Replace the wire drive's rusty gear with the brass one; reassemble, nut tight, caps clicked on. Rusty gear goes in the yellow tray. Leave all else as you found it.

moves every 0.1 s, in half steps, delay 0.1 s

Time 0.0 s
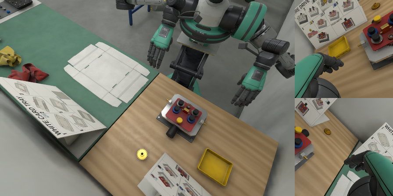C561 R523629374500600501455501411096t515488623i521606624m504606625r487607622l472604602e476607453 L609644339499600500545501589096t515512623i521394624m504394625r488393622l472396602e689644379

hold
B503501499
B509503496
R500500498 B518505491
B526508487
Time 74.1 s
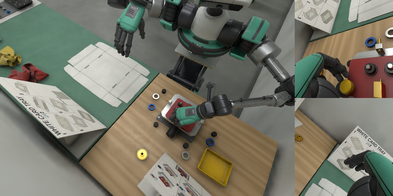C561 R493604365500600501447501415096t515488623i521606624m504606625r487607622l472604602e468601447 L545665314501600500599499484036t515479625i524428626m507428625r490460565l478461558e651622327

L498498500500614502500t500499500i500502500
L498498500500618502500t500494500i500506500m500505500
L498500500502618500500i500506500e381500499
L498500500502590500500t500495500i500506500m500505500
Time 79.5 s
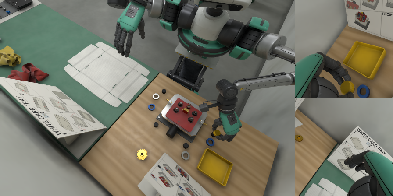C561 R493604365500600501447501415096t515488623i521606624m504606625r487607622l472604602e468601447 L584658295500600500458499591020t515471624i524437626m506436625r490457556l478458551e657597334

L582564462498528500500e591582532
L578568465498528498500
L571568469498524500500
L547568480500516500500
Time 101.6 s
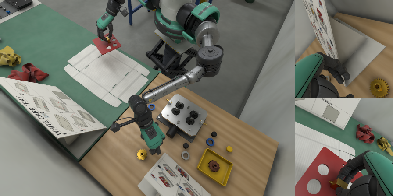C561 R449652432500600500417500444009t515536624i523560625m506560624r490543556l478542551e439614526 L507664283501600501446500584028t515474624i524432626m506432625r490460566l479461559e564611352

L475560479498526502500
L489542488498514502500
L497522495
hold
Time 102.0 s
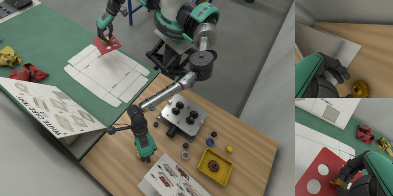C561 R449652432500600500417500444009t515536624i523560625m506560624r490543556l478542551e439614526 L501676278501600501462499593028t515474624i524432626m506432625r490460566l479461559e560617352

hold
L500518502
L500536502t500498500i500504499m500502500
L500544502t500496500i500506499m500504500
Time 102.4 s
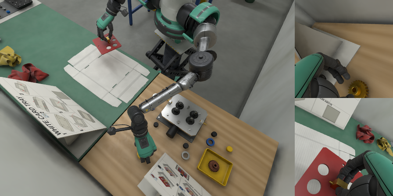C561 R449652432500600500417500444009t515536624i523560625m506560624r490543556l478542551e439614526 L500678278500600500463500593028t515474624i524432626m506432625r490460566l479461559e560618352

L500534500t500496500i500506500m500504500
L500520500t500496500m500504500
Lt500496500i500504500m500504500
Lt500496500i500505500m500504500
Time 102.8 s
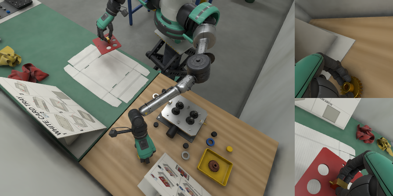C561 R449652432500600500417500444009t515536624i523560625m506560624r490543556l478542551e439614526 L500686278500600500463500593018t515470624i524438625m506436625r490460566l479461559e559621352

Lt500495500i500506500m500504500
Lt500501500i499500500m500502500
Lt500493498i499503498m500502499r500500499
Lt501486495i498506497m500504497r500500497l500500498
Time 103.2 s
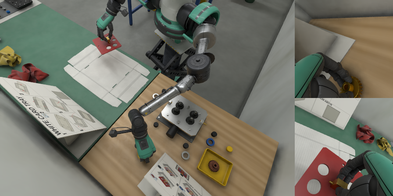C561 R449652432500600500417500444009t515536624i523560625m506560624r490543556l478542551e439614526 L500685278500600500463500593014t515469625i525440626m506440625r490460566l479461559e559621352

Lt502481494i498509497m500506497l501500497
Lm500507497r500500497
L500488500t501484495r500500497l501499497
L500470502i499509497
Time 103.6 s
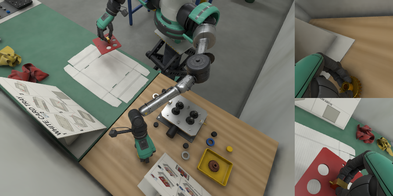C561 R449652432500600500417500444009t515536624i523560625m506560624r490543556l478542551e439614526 L500686278500600500463500593012t515467624i524440625m506439625r490460563l479461557e559621352

L499454515500506500500r500500497l500500498e520472496
L496452540500518500500l500500498e547464492
L493460563500530500500t502485495r500499497l500500498e565466490
L492472577500536500500e570476491
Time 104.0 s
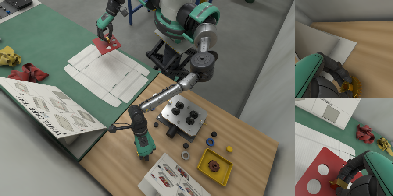C561 R449651432500600500417500444009t515536624i523560625m506560624r490543556l478542551e439613526 L500679281500600500467500595011t514466624i524441625m506439625r490460560l479461554e563617352

L491478582502540500500t503485495r500499498l500499498
L489478582502540500500
L489478582502540500500
L489478584502540502500r499499499l500499499
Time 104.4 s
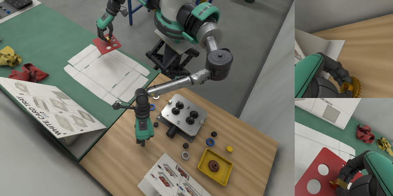C561 R449652432500600500417500444009t515536624i523560625m506560624r490543556l478542551e439614526 L498674297501600499493501600011t514466624i525441625m507439625r490459557l478460552e577613351

L489478584502540502500
L491478584502540500500
L489478582502540500500e536492505
L489478582502540500500
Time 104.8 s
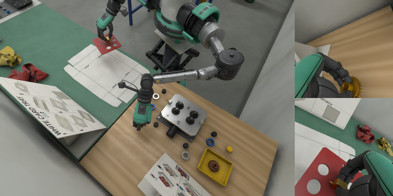C561 R449652432500600500417500444009t515536624i523560625m506560624r490543556l478542551e439614526 L496670314500600499520501598011t515466624i525441625m507439625r490458556l478459551e586613351

L489478584502540500500
L491480584502540500500
L489478582502540500500
L491478582502540500500t504484495m499508497r500499499
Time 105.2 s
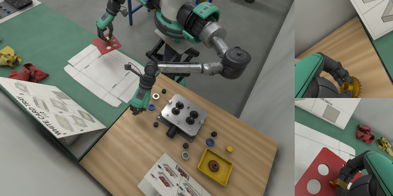C561 R449652432500600500417500444009t515536624i523560625m506560624r490543556l478542551e439613526 L494666330500600500547500588011t515466624i525441625m507439625r490458556l478459551e592612352

L489478582500540502500
L491480582500538502500e511494502
L491478582502538500500e505490503
L489476582502540500500e503490503
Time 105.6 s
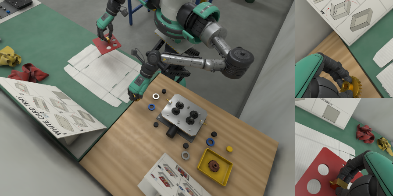C561 R449652432500600500417500444009t515536624i523560625m506560624r490543556l478542551e439613526 L492662347500600499569500572010t515466624i525441625m506441625r490457556l478459551e594612353

L491480584502540500500e496494501
L491480582502540500500e498492500
L489476582500540502500
L491478582500538502500
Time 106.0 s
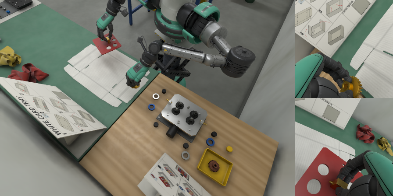C561 R449652432500600500417500444009t515536624i523560625m506560624r490543556l478542551e439614526 L490658363501600500586500551010t516466624i525441625m506441625r490457556l478459551e594610353

L491478582502538500500
L490478578502538500500
L492482567502532500500
L495486552500524502500
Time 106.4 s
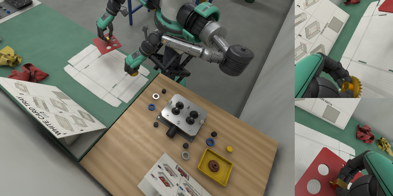C561 R449651432500600500417500444009t515536624i523560625m506560624r490543556l478542551e439614526 L488654379500600500597500526010t516466624i525441625m506441625r490457556l478459551e591608353

L496492531500516502500
L499496515
hold
hold
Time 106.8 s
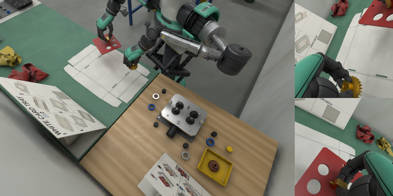C561 R449652432500600500417500444009t515536624i523560625m506560624r490543556l478542551e439614526 L487652387500600499599500513010t516466624i525441625m506441625r490457556l478459551e588607352

Rt502519493m499491496
Lt502485495i497510497m500506498
B500506506
B500517518
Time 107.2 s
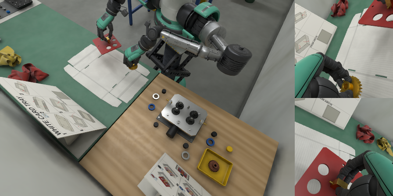C561 R449652432500600500417500444009t515536624i523560625m506560625r490543556l478542551e439614526 L487653387500600500599500513011t515466624i524440626m506441625r490457556l478459551e588607352

B500531531
B499542542
B498551551
B497556558
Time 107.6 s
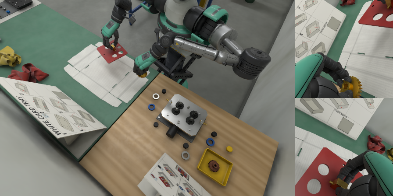C561 R461652412500600500422500437009t515536624i523560625m506560625r490543556l478542551e442614509 L503653371500600500597500523011t515466624i524440626m506441625r490457556l478459551e604607347

B497559561
B497558560
B498555556
B499548549
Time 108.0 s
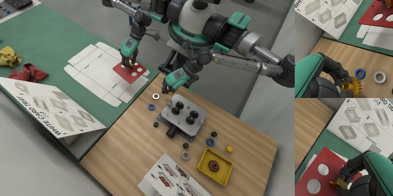C561 R489652380500600500434500425009t515536624i523560625m506560625r490543556l478542551e454614473 L538653346500600500592500539011t515466624i524440626m506441625r490457556l478459551e640607340

B499538539
L495496505500500498500 B499526527
B500513514
hold
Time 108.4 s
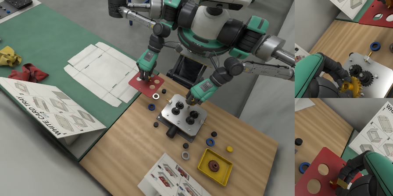C561 R509651363499600501442500419009t515536624i523560625m506560625r490543556l478542551e465614449 L560653334500600500588500547011t515466624i524441626m506441625r490457556l478459551e665607338

hold
hold
hold
hold
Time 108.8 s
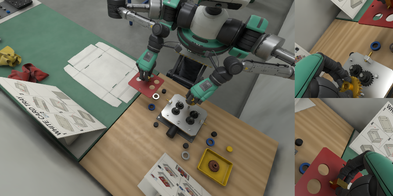C561 R508652363500600500442500419009t515536624i523560625m506560625r490543556l478542551e466614448 L559652334501600500588500548011t515466624i524440626m506441625r490457556l478459551e667607338

hold
hold
L498516498500502500500
L499536494
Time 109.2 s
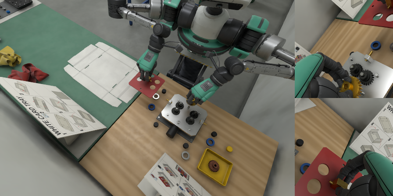C561 R508652363500600500442500419009t515536624i523560625m506560625r490543556l478542551e466614448 L560652334500600500588500548011t515466624i524440626m506441625r490457556l478459551e667607338

L501550494
L502546498
L500528500
L500510502
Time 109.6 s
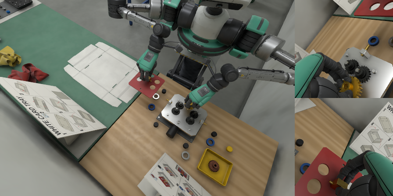C561 R508652363500600500442500419009t515536624i523560625m506560625r490543556l478542551e466614448 L560662333500600500588500547011t515466624i524440626m506441625r490457556l478459551e666610337

hold
hold
hold
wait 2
L500498500500494500500
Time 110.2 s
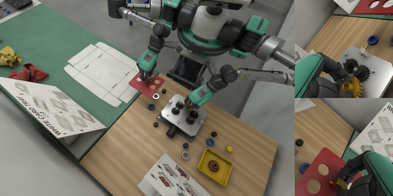C561 R508652363500600500442500419009t515536624i523560625m506560625r490543556l478542551e466614448 L559663333500600500588500547011t515466624i524440626m506441625r490457556l478459551e666610337

L502498500500486500500
L502500500500482500500
L502502500500484500500t501486495i498511496m500506497
L502506500500490500500
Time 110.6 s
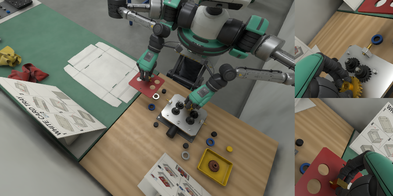C561 R508652363500600500442500419009t515536624i523560625m506560625r490543556l478542551e466614448 L560663333500600500584500555011t515466624i524440626m506441625r490457556l478459551e666610337

L502508502
L500510502
L500510502
L500510502
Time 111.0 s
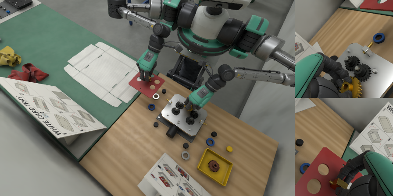C561 R508652363500600500442500419009t515536624i523560625m506560625r490543556l478542551e466614448 L560665333500600500582500557010t514467624i524441626m506441625r490457556l478459551e665611336

Rt501519493i499490497m500490495 L500510500
L502510500t504485495i498509496
L502510500
L502510500e498496500
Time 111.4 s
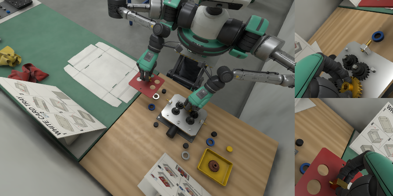C561 R508652363500600500442500419009t515536624i524560625m506560625r490543556l478542551e466614448 L560667333500600500582500557010t514467624i524442625m506441625r490457556l478459551e665612336

L500510500
L500510502
L500510502
L500506500
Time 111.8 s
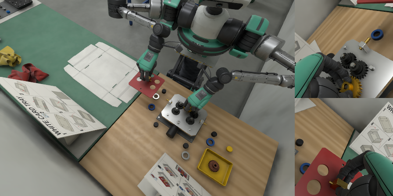C561 R508652363500600500442500419009t515536624i524560625m506560625r490543556l478542551e466613448 L560670333500600500582500557011t515467624i524441625m506441625r490457556l478459551e665611336

hold
L500498500
hold
hold
hold
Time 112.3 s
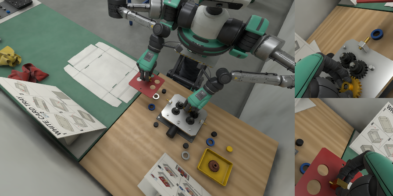C561 R508652363500600500442500419009t515536624i524560625m506560625r490543556l478542551e466613448 L560670333500600500582500557011t515467624i524441625m506441624r490457556l478459551e665612336

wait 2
L502498500t501490497i499506498m500503498
Lt500498500i500501500m500501500
Lt500501500i500499500m500499500
Lt500501500i500499500m500499500
Lt500502500i500498500m500498500
Lt500502500i500498500m500497500
Lt500506499i499493499m500493500r500501502l500501501
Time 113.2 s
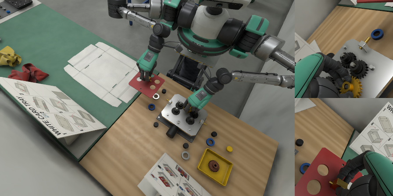C561 R508652363500600500442500419009t515536624i524560625m506560625r490543556l478542551e466613448 L560670333500600500582500557016t515469624i525439625m505439625r490457556l478459551e665612336

L500494502t500504500i499494500r501503503l501503503
L500478502m501496501r500502506l501502505
L502458500t500503501i500497501m501497501r500501504
L508438490500496500500t500504500i500496500m501495500
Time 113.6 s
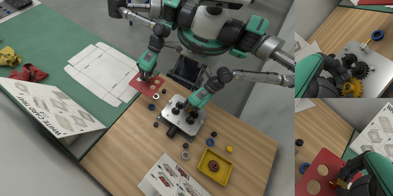C561 R508652363500600500442500419009t515536624i524560625m506560625r490543556l478542551e466613448 L560667333500600500582500557027t515474624i524432625m506432625r490460560l479461555e665611336

Rt502519493i498489496 L518432480500488500500i500496500m500496500r500500502l500499503
L533452464500476500500r500500502l500500504
L547480453500468500500r500500502
L553496444500462500500r500500502
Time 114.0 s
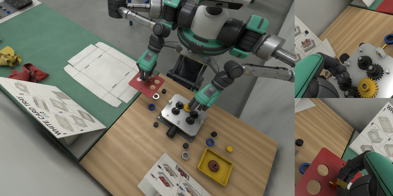C561 R508652363500600500442500419009t515536624i524560625m506560625r490543556l478542551e466613448 L565656328500600500575500566034t514478624i524428625m506428625r490460563l478461559e669609338

R503498497 L555500443500462498500r500500502
R516500488 L555500443500462498500r500500502e527504519
R533502474 L555500443500462498500
R558504457498500500500 L555502441500462500500
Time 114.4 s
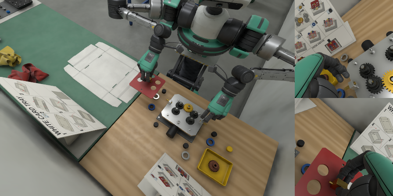C561 R510652362500600500442500419009t515536624i524560625m506560625r490543556l478542551e466613446 L576656316500600500555500583034t514478624i524428625m506428625r490460565l478461560e675612342

R575506441496502501500 L557508441500462498500
R586506435497502503500e541492393 L557514441500462498500
R588506432e551488395 L555520443500462498500
R586506435496500501500e561490401 L555532443498460500500
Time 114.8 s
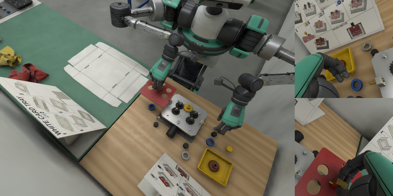C561 R525654350499600499441499419009t515536624i524560625m506560625r490543556l478542551e472612428 L587658304500600501531499595034t514478624i524428625m506428625r490460566l478461560e679614345

R586506433496500501500e566492408 L557540443498462500500
R586504433494502501500e570496416 L557548443500462498500
R586502435e576496423 L557552443500462498500
R585504437e579500430 L553554444500462498500
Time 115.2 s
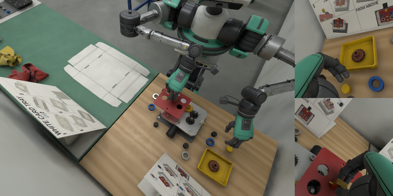C561 R542655337498600497440497420009t515536624i524560625m506560625r490543556l478542551e485611409 L598667293500600501504499600034t514478624i524428625m506428625r490460566l478461560e681616346

R574508443496500501500e572502444 L549550451498466500500
R545520464e546508466 L534542466498478500500
R517528486 L517534484498488498500
R500522498 L503518497500496498500
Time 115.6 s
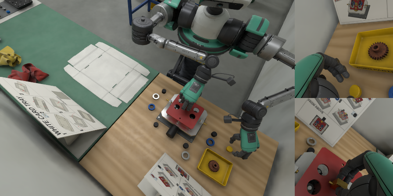C561 R555659327497600496440495420009t515536624i524560625m506560625r490543556l478542551e499611397 L607677283500600500484500599034t514478624i524428625m506428625r490460566l478461560e680618346

R498506502
L500500502
hold
R500498500
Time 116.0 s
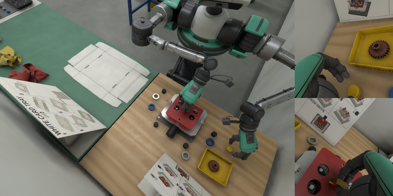C561 R555660327498600495440495420009t515536624i524560625m506560625r490543556l478542551e499613397 L607678283500600500483500599034t514478624i524428625m506428625r490460566l478461560e680618345

hold
hold
R498498500t503519493
hold
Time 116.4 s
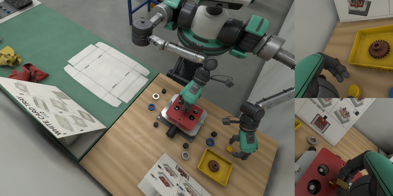C561 R555661327498600495440495420009t515536624i524560625m506560625r490543556l478542551e499613397 L607678283501600500483500599034t514478624i524428625m506428625r490460566l478461560e680619345

hold
hold
R500500500
R504504499500498502500
R506508499
